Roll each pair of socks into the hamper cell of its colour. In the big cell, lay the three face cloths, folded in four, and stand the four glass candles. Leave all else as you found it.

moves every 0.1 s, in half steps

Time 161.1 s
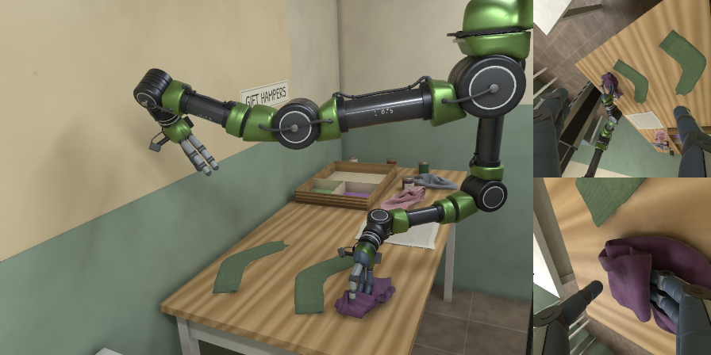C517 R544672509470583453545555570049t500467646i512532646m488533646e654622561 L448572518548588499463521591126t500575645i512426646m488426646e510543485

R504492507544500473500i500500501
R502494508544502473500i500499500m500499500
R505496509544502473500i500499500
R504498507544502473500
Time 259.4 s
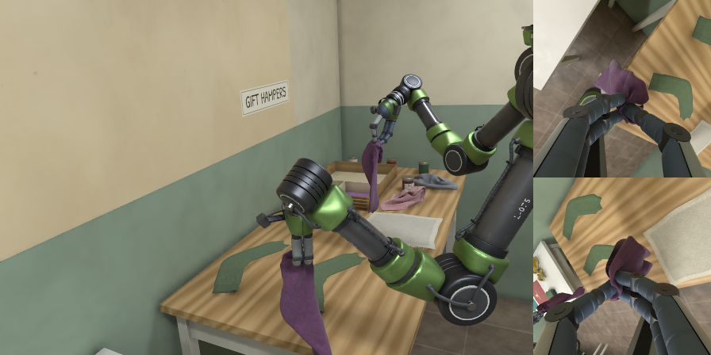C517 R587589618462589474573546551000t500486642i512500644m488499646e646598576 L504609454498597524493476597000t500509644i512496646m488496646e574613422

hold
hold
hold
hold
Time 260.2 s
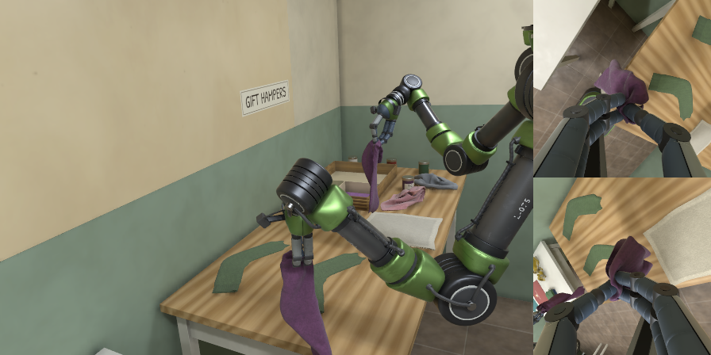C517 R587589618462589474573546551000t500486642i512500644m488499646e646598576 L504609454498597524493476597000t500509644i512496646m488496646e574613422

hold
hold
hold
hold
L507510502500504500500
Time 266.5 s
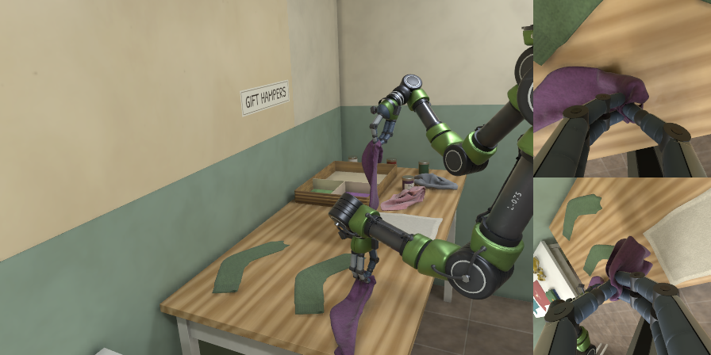C517 R587589618462589474573546551000t500486642i512500644m488499646e646598576 L552664521500600500578500563000t500509644i512495647m488497646e594617444

hold
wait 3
L507502509
L514504521
L527506538
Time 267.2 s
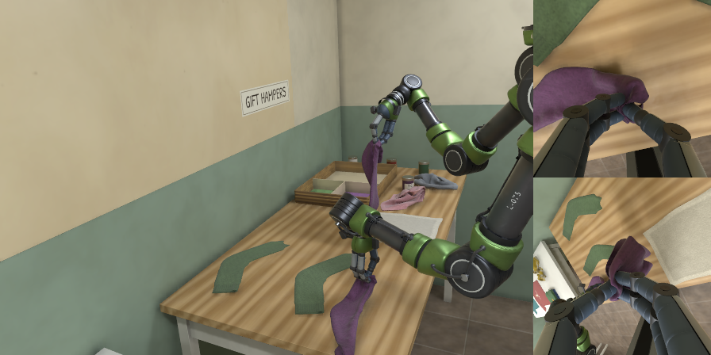C517 R587589618462589474573546551000t500486642i512500644m488499646e646598576 L554664523500600500578500563000t500509644i512495647m488497646e594617445

L537508550
L541508559
L544510562
L545510564
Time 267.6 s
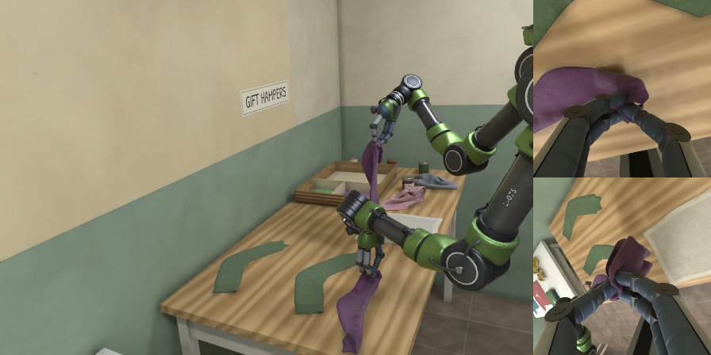C517 R587589618462589474573546551000t500486642i512500644m488499646e646598576 L560666533500600500578500563000t500509644i512495647m488497646e595616449

L547512564
L546514562500502500500
L548518561
L548520559
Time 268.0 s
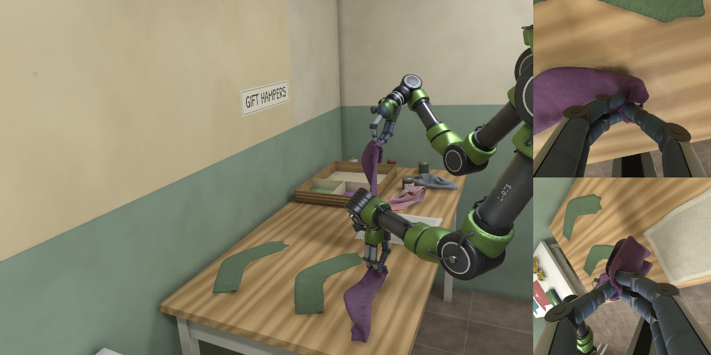C517 R587589618462589474573546551000t500486642i512500644m488499646e646598576 L568669543500600499578501563000t500509644i512495647m488497646e595614455

L550524559502502501500
L549524557502504501500
L551526556
L551524556
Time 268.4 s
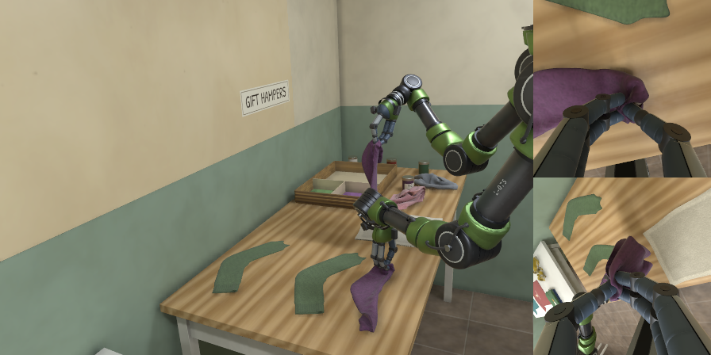C517 R587589618462589474573546551000t500486642i512500644m488499646e646598576 L575673552499600499579501561000t500509644i512495647m488497646e596611462

L548526553500502500500
L542522546502502499500
L535518536
L522510521502502499500
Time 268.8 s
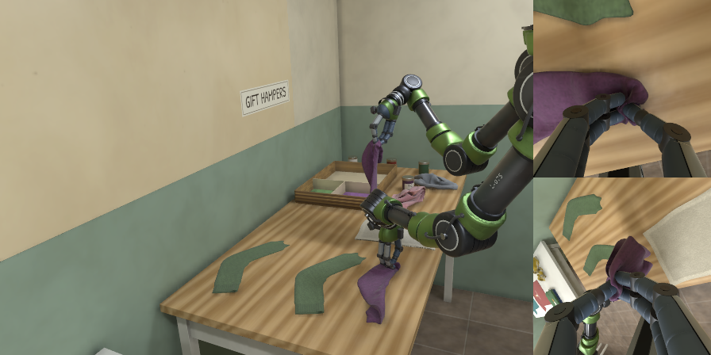C517 R587589618462589474573546551000t500486642i512500644m488499646e646598576 L582677560500600500580501561000t500509644i512495647m488497646e597608468

hold
L504502501
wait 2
Lt500478488i500518490m500516491
Lt500489494i500507495m500505496
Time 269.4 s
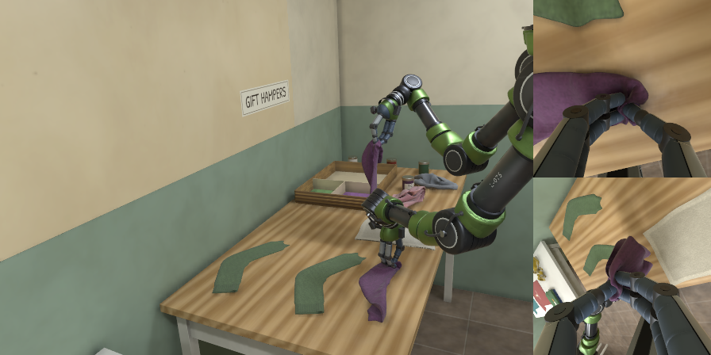C517 R587589618462589474573546551000t500486642i512500644m488499646e645598576 L583677561500600500580500560000t500509644i512495646m488497646e597607470

Lt500510500i500486500m500484501
Lt500525501i500472500m500470501
Lt500529502i500472501m500470501
Lt500520501i500476500m500473500
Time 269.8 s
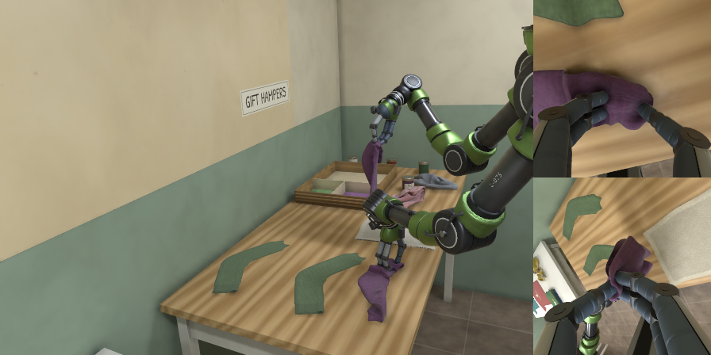C517 R587589618462589474573546551000t500486642i512500644m488499646e646598576 L583677561500600500580500560045t500533645i512471647m488470646e597607469

Lt500508500i500484499m500481499
Li500488499m500487499
hold
Lt500497500i500502501m500502501
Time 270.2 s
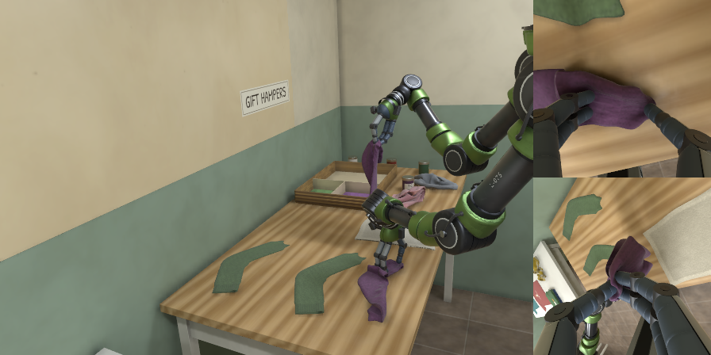C517 R587589618462589474573546551000t500486642i512500644m488499646e646598576 L583677561500600500580500560063t500537645i512458646m488455645e597607469

Lt500492499i500510500m500510500
Lt500486497i500515499m500516499
Lt500485496i500515498m500516498
L504498499501500498500t500490498i500510499m500510499
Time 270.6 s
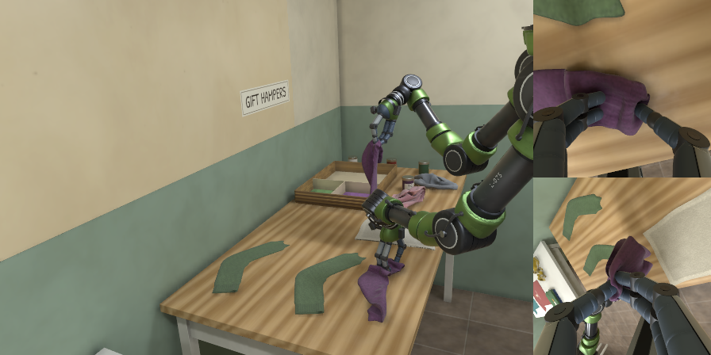C517 R587589618462589474573546551000t500486642i512500644m488499646e646598576 L583677561500600500580500560033t500522642i512473645m488471645e597607469

L504498501503500495500t500497500m500505500
L505496503505500495500t500500502i500502501m500502501
L505496503506500492500t500502502
L507496502506500492500t500502502i500500501m500500501
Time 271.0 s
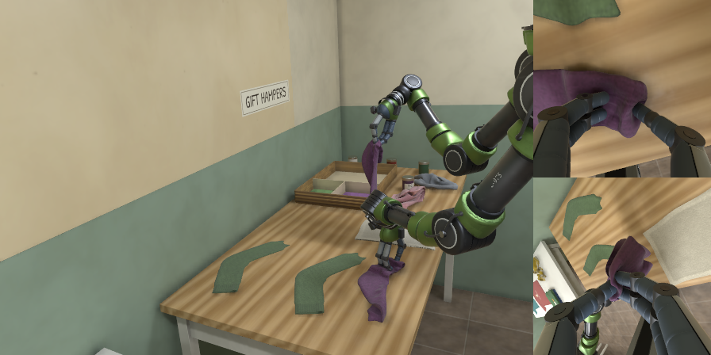C517 R587589618462589474573546551000t500486642i512500644m488499646e646598576 L583677562503600502580496560030t500522644i512476646m488474645e597607469

L507496502506500492500
L507496502506500492500
L507496502506500492500
L507496502506500492500
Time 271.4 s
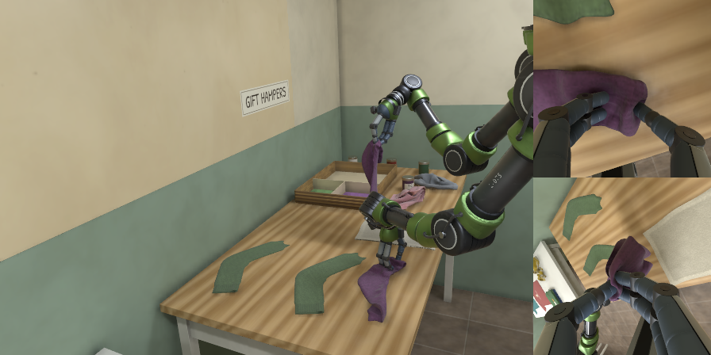C517 R587589618462589474573546551000t500486642i512500644m488499646e646598576 L585676562508600505580491560031t500523645i512476646m488474646e596607469

L506496500506500492500t500501501m500500501
L506496500507500494500
L506494500507500494500
L507494502506500492500i500500501
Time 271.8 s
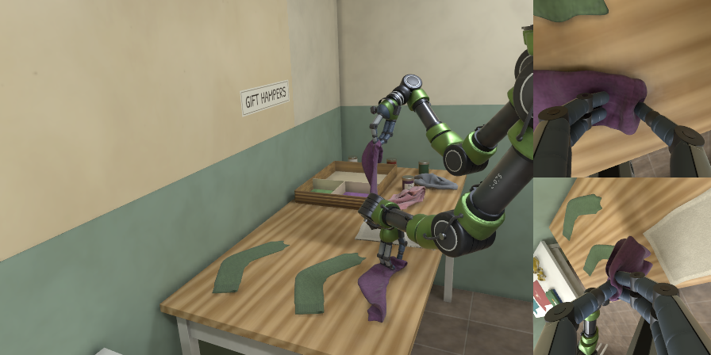C517 R587589618462589474573546551000t500486642i512500644m488499646e646598576 L586676563511599508579486559032t500524646i512476646m488473647e596608468

L507494502506500492500t500499500
L505496503506500492500
L505496503506500492500i500501500m500501500
L504496501506500492500
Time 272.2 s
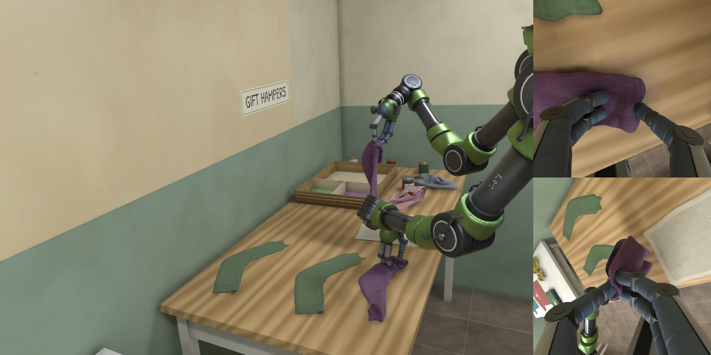C517 R587589618462589474573546551000t500486642i512500644m488499646e646598576 L586676564516598511578481559031t500523646i512476647m488474647e595608468

L507494502506500492500
L506494500506500492500t500499500i500501500
L506494500507500494500
Li500501500m500501500
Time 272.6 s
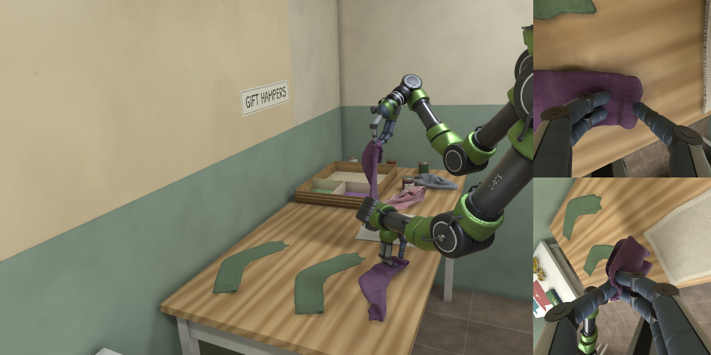C517 R587589618462589474573546551000t500486642i512500644m488499646e646598576 L587675564520597515578476558030t500522646i512476647m488474647e595608467

hold
Lt500509500i500493500m500495500
Lt500515500i500488500m500490500
Lt500513500
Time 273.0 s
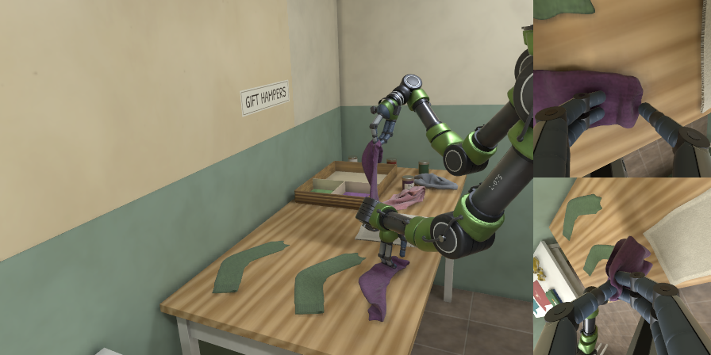C517 R587589618462589474573546551000t500486642i512500644m488499646e646598576 L587675565520597515577475558046t500532646i512469647m488469647e595608467

L501498498
hold
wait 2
L496478493498498501500t500504500i500496500m500496500
L486456487499494502500t500512500i500487500m500487500
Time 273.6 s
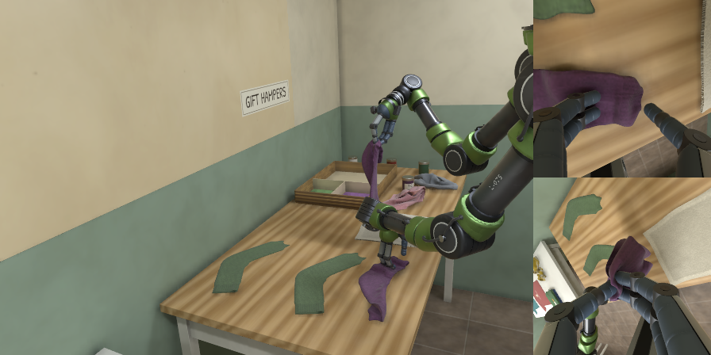C517 R587589618462589474573546551000t500486642i512500644m488499646e646598576 L587674564520597515577475558056t500537646i512464647m488464647e595608467

L471426477497490505500t500520500i500480500m500480500
L457408464495488505500t500518500i500481500m500481500
L437402453495486505500
L422410443495482504500
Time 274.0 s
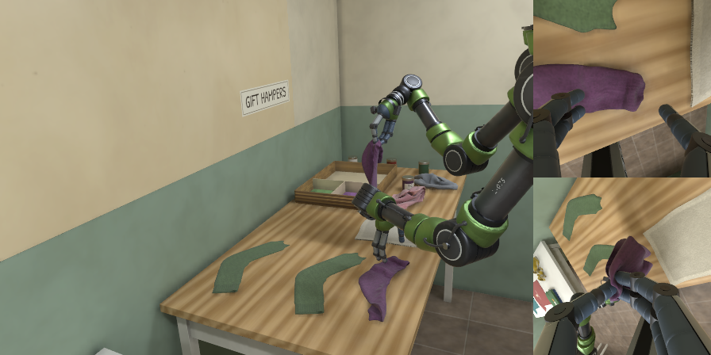C517 R587589618462589474573546551000t500486642i512500644m488499646e646598576 L581661560516598514574478563096t500557646i512444647m488444647e595611462

L410418438497480503500
L403426434496478501500
L400430432498478501500
L400432432498476501500
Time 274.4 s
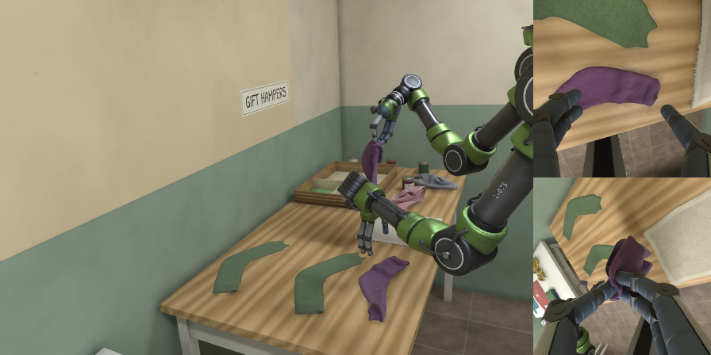C517 R587589618462589474573546551000t500486642i512500644m488499646e646598576 L566649551514598515567480572099t500559646i512442647m488442647e592612457

L400434432499478502500
L400434431499478502500
L400434431499480502500
L398434431498478501500
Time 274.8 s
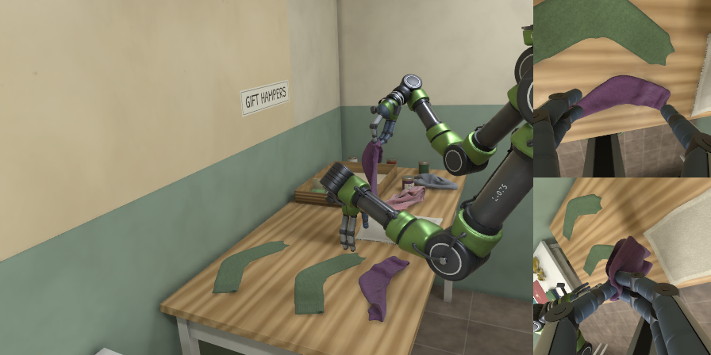C517 R587589618462589474573546551000t500486642i512500644m488499646e646598576 L550639540511598516558481579099t500559646i512442647m488442647e587612454

L398434431498478501500
L400434431496480501500
L400432431496480501500
L401432430498480501500
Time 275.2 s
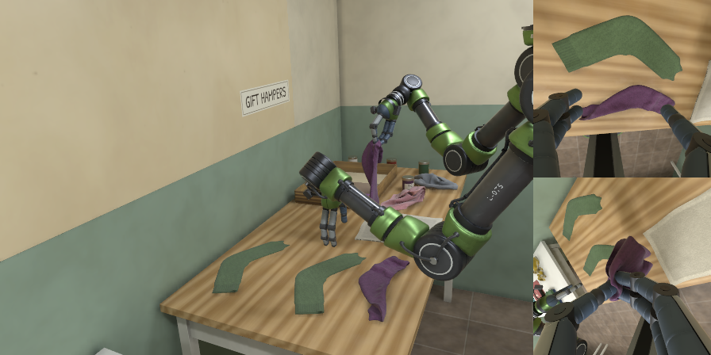C517 R587589618462589474573546551000t500486642i512500644m488499646e646598576 L533628530509598516548482586099t500559646i512442647m488442647e579610452

L401432428498478501500
L403430428496476499500
L403428428490472493500
L405426427486468487500
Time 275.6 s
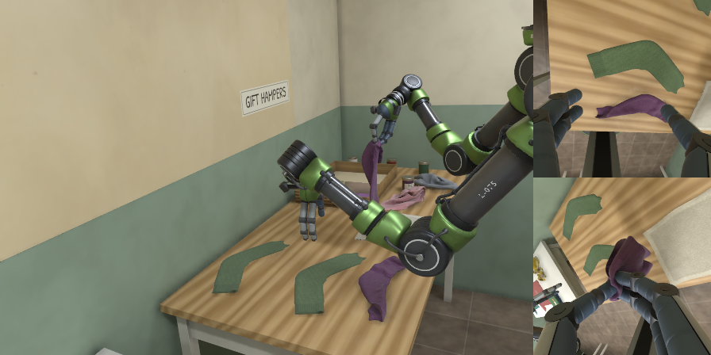C517 R587589618462589474573546551000t500486642i512500644m488499646e646598576 L517618519508599515536483592099t500559646i512442647m488442647e569606451

L405426427484466482500
L407426426482464480500
L409424426481464478500
L410424423481464478500
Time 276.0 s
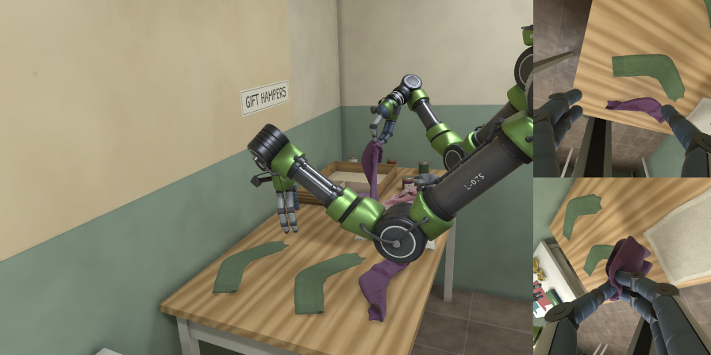C517 R587589618462589474573546551000t500486642i512500644m488499646e646598576 L502606508517598508517490598099t500559646i512442647m488442647e556596451

L410422423481464478500
L410422423482464480500
L411422425482464480500
L411424425482464480500
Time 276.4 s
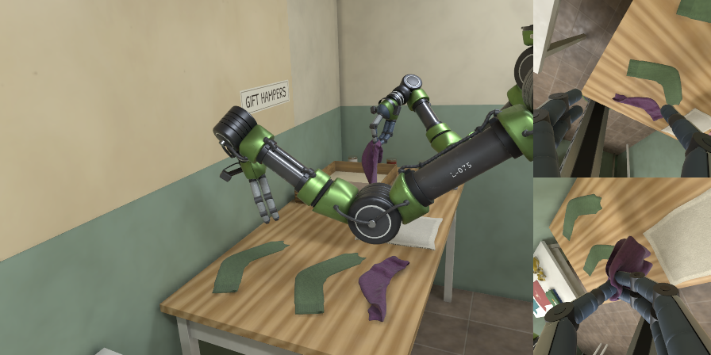C517 R587589618462589474573546551000t500486642i512500644m488499646e646598576 L487594496528596502496499600099t500559646i512442647m488442647e543583450

L410424423482464480500
L412424423482464480500
L412422423482466480500
L414424424482466480500
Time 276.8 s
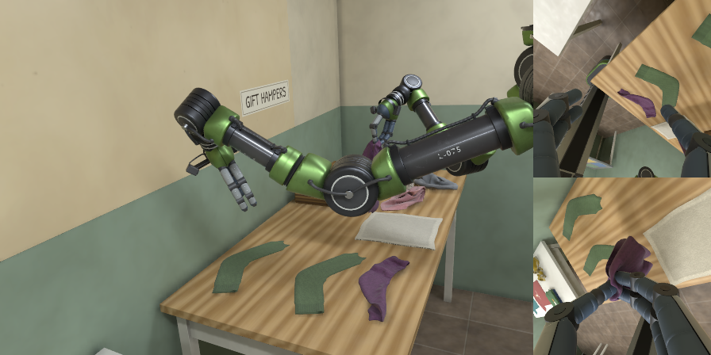C517 R587589618462589474573546551000t500486642i512500644m488499646e646598576 L473582485539592499477511597099t500559646i512442647m488442647e531565446

L425434434485470483500
L442448448488476487500
L466466466
L484482482495492497500
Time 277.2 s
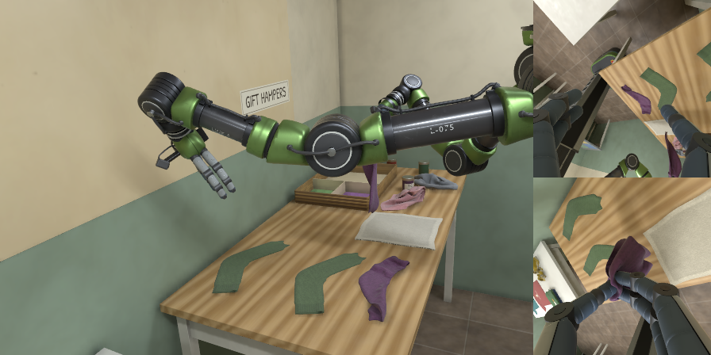C517 R586589618462589474573546551000t500486642i512500644m488499646e646598576 L462573476547588498465520591099t500559646i512442647m488442647e523545442

hold
hold
hold
hold
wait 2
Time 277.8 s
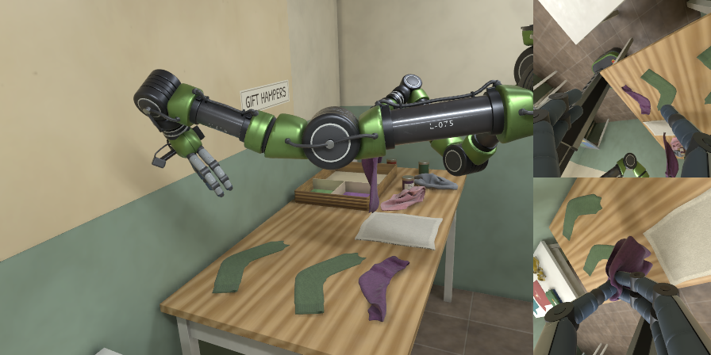C517 R587589618462589474573546551000t500486642i512500644m488499646e646598576 L461572475547588498464521591099t500559646i512442647m488442647e523543442

L506498498
L508498498
hold
hold
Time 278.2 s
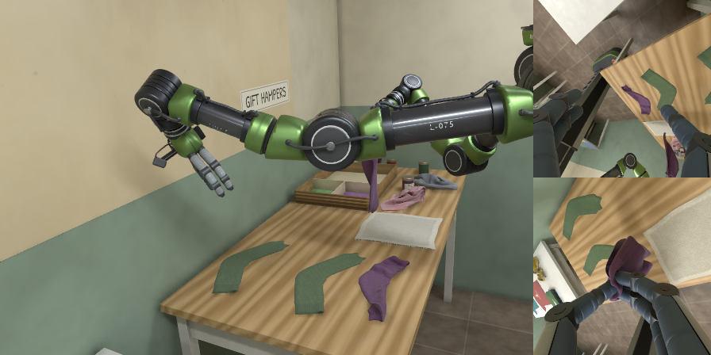C517 R587589618462589474573546551000t500486642i512500644m488499646e646598576 L462572475547588498464521591099t500559646i512442647m488442647e523544442

hold
hold
L517512501503504503500t500493500i500508500m500508500
L535528507507510509500t500489500i500511500m500511500
L560550514513516515500t500489500i500511500m500511500
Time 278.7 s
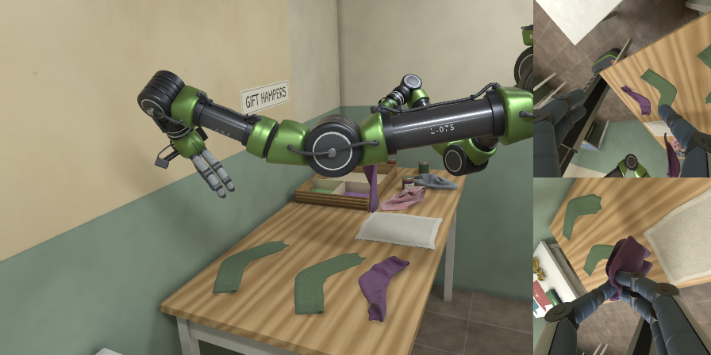C517 R587589618462589474573546551000t500486642i512500644m488499646e646598576 L463574476546589498465520592088t500553646i512448647m488448647e524549442

L582566519516522520500t500489500i500511500m500511500
L596578523517526522500t500489500i500511500m500511500
L602582523517528524500t500500499i500501500m500501500
L603584525519528524500t500493499i500506499m500506499
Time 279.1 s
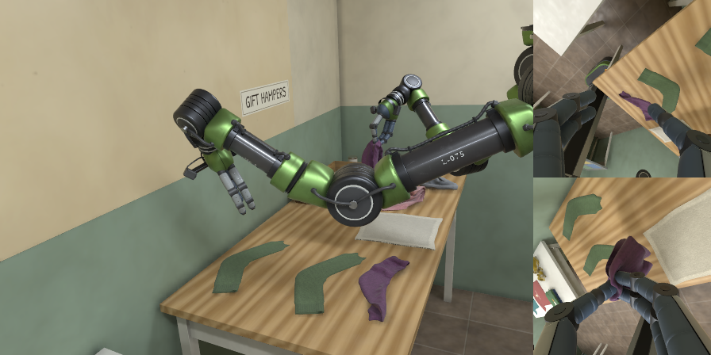C517 R587589618462589474573546551000t500486642i512500644m488499646e646598576 L476585480534594501476508597065t500542646i512459647m488459647e534574442

L603584525519528524500t500497500i500503500m500503500
L602584523519528524500t500495500i500505500m500505500
L600584524519530524500t500494500i500505500m500505500
L600584524519530524500t500485497i500511498m500511498
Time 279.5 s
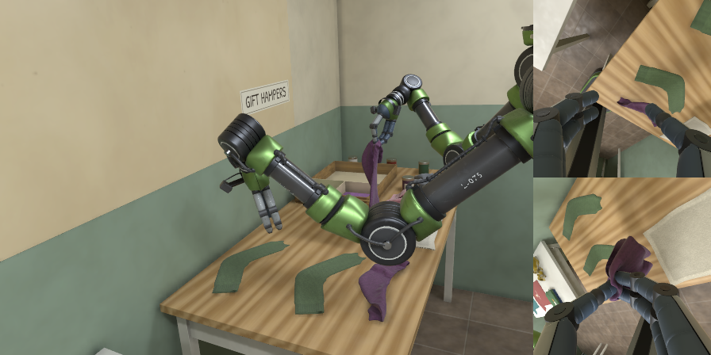C517 R587589618462589474573546551000t500486642i512500644m488499646e646598576 L492599484521597507491495599056t500537645i512463647m488464647e550594441

L600584524519530524500t500497500i500503500m500503500
L600586524519530524500t500504500i500498500m500498500
L600586522519530524500t500508501m500495501
L597586521515532523500
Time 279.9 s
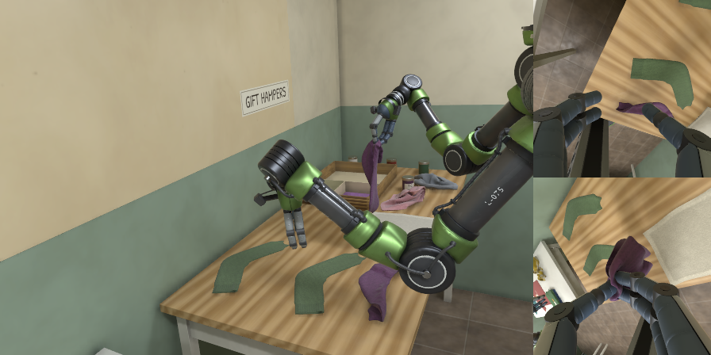C517 R587589618462589474573546551000t500486642i512500644m488499646e646598576 L507613488510598515509484598052t500535645i512466646m488466646e568609438

L597586521509536518500
L593584520502540514500
L588582519496544509500
L584580518493544506500
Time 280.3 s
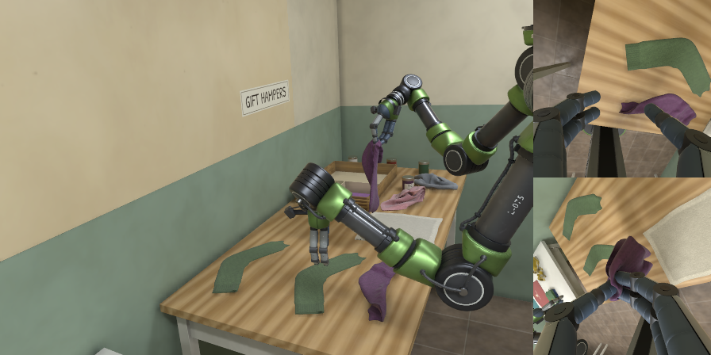C517 R587589618462589474573546551000t500486642i512500644m488499646e646598576 L522627492504599516531484594055t500537645i512465646m488465647e583616435

L582578517491546507500
L581576515489546505500
L580576513489546505500
L580576513489546505500
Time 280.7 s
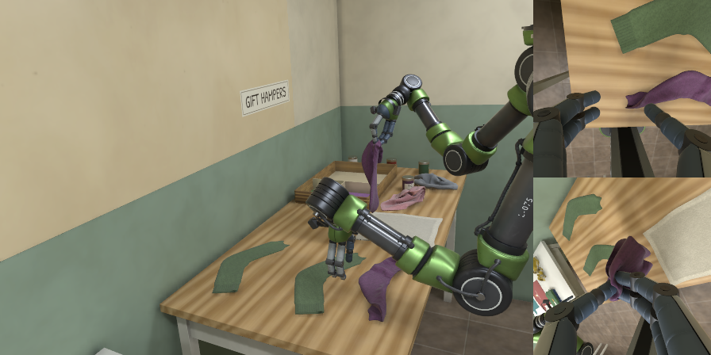C517 R587589618462589474573546551000t500486642i512500644m488499646e646598576 L535639494504599510554490584055t500537645i512465646m488465647e592619434

L579576513490546507500
L579576513490546507500
L576574512490544507500
L565562511491538505500
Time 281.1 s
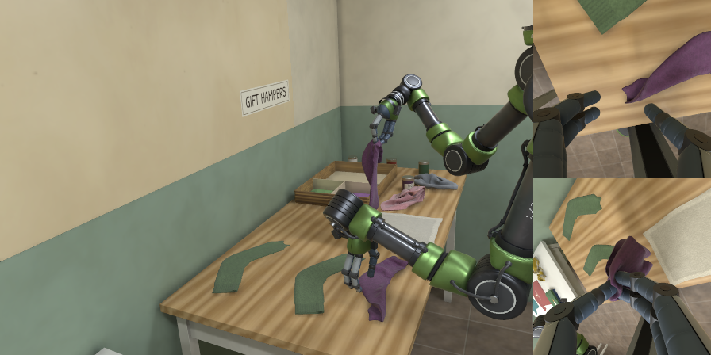C517 R587589618462589474573546551000t500486642i512500644m488499646e646598576 L547652497501600503573497568055t500537645i512465646m488465647e599620432

L554550508493530504500
L533530505
L519516501498510501500
L508506498
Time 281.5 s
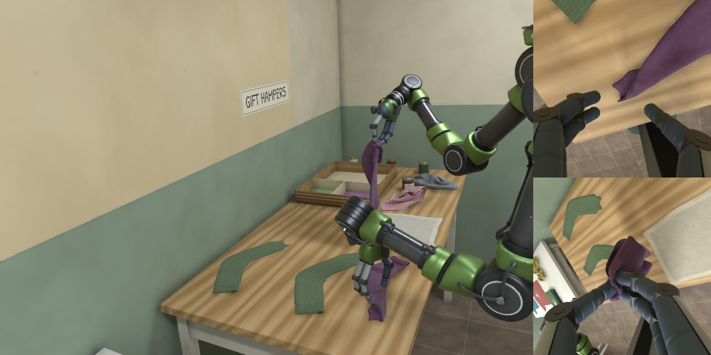C517 R587589618462589474573546551000t500486642i512500644m488499646e646598576 L554658498499600500582501558055t500537645i512465646m488465647e602621431

hold
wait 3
L499498498
L497498497
hold
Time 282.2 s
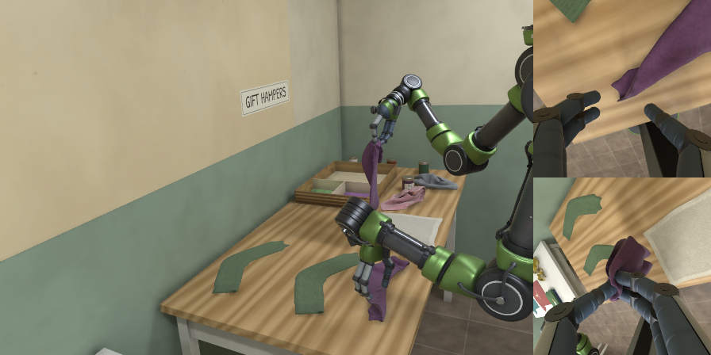C517 R587589618462589474573546551000t500486642i512500644m488499646e646598576 L554658498500600499582501557055t500537645i512465646m488465647e602621431

hold
hold
hold
L504510499500504500500
L506522500500510500500
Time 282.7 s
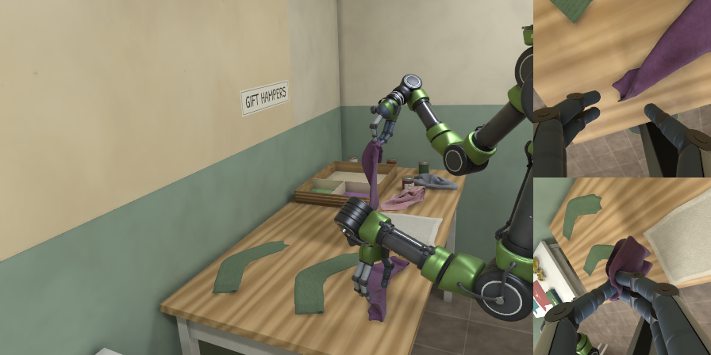C517 R587589618462589474573546551000t500486642i512500644m488499646e646598576 L554659498500600499582501557055t500537645i512465646m488465647e602621431

L511538503500518500500
L515552502502524499500
L515560502502528499500
L515562500500530500500
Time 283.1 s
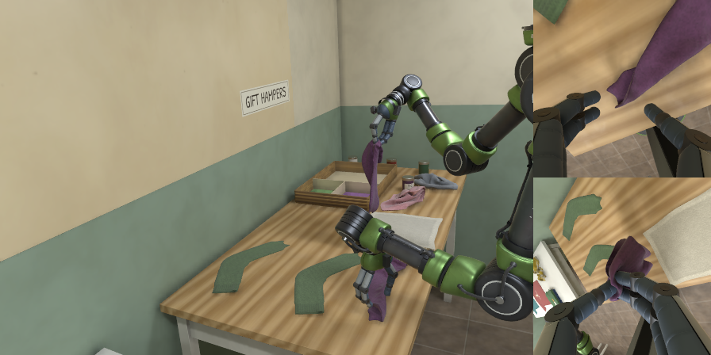C517 R587589618462589474573546551000t500486642i512500644m488499646e646598576 L556666498500600500588500547055t500537645i512465646m488465647e603621431

L511554501500528500500
L508542500500522500500
L504526499
hold
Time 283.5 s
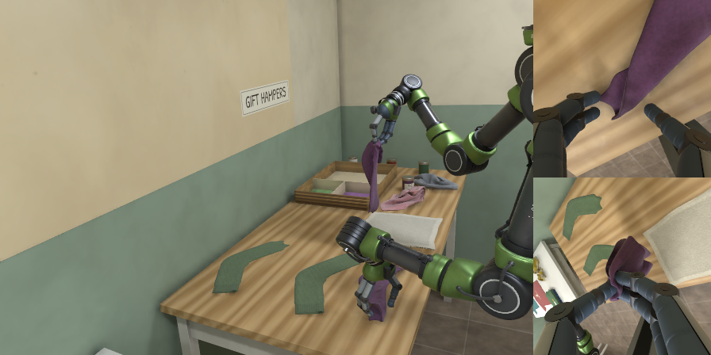C517 R587589618462589474573546551000t500486642i512500644m488499646e646598576 L557674499500600499594500535055t500537645i512465646m488465647e602621432

L501506498
L501502498500502500500
L501500498
hold
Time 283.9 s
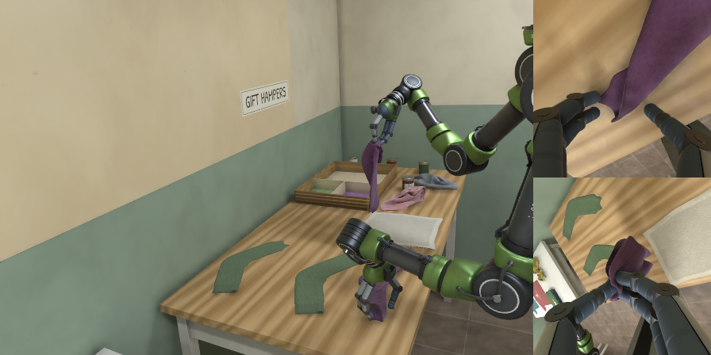C517 R587589618462589474573546551000t500486642i512500644m488499646e646598576 L557674499500600499594500534055t500537645i512465646m488465647e602621432

Lt500496500i500504500m500504500
Lt500495500m500505500
Li500504500m500505500
Lt500495500i500504500m500505500
Lt500495500i500504500m500505500
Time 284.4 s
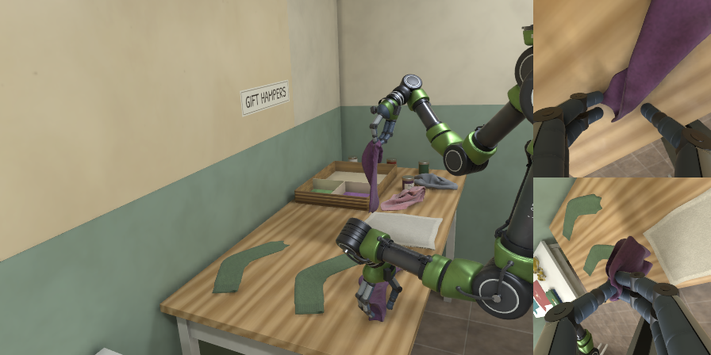C517 R587589618462589474573546551000t500486642i512500644m488499646e646598576 L557674499500600499594500534045t500532645i512469646m488470647e602621432

Li500504500m500505500
Lt500496500i500504500m500505500
Lt500496500i500504500m500505500
Lt500496500i500504500m500505500
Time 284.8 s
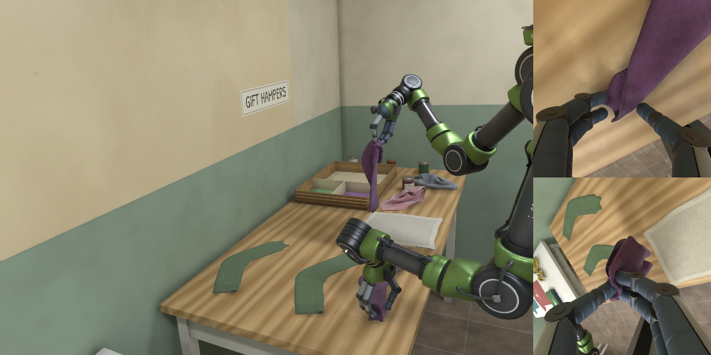C517 R587589618462589474573546551000t500486642i512500644m488499646e646598576 L557674499500600499594500534035t500526645i512474646m488476647e602621432

Lt500496500i500504500m500505500
Lt500496500i500504500m500505500
Lt500496500i500504500m500505500
Lt500496500i500504500m500505500
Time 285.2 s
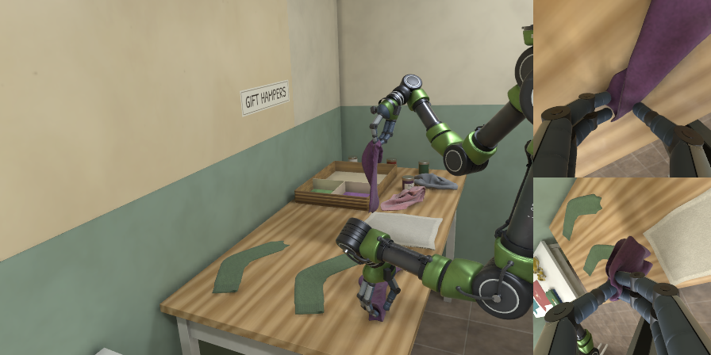C517 R587589618462589474573546551000t500486642i512500644m488499646e646598576 L557674499500600499594500534025t500522645i512478646m488481647e602621432

Lt500496500i500504500m500505500
Lt500496501i500504501m500505500
Lt500496501i500504501m500505500
Lt500495500i500505500m500505500
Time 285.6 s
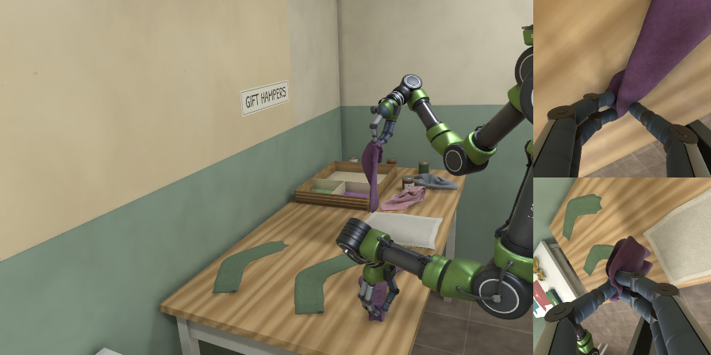C517 R587589618462589474573546551000t500486642i512500644m488499646e646598576 L557674499500600499594500534015t500517646i512483647m488487647e602621432

Lt500494500i500506500m500505500
Lt500494500i500506500m500505500
Lt500494500i500505500m500506500
Lt500494500i500506500m500506500
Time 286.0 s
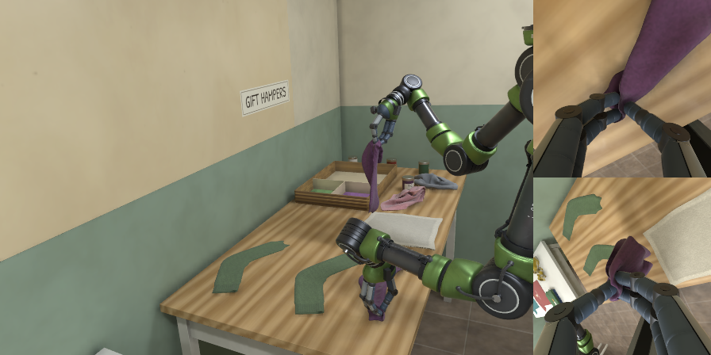C517 R587589618462589474573546551000t500486642i512500644m488499646e646598576 L557674499500600499594500534002t500510646i512489647m488493647e602621432

Lt500494500i500506500m500506500
Lt500494499i500506499m500506499
Lt500493499i500507500
Lt500497498i500507499m500504498
Lt500491496i500505497m500508496
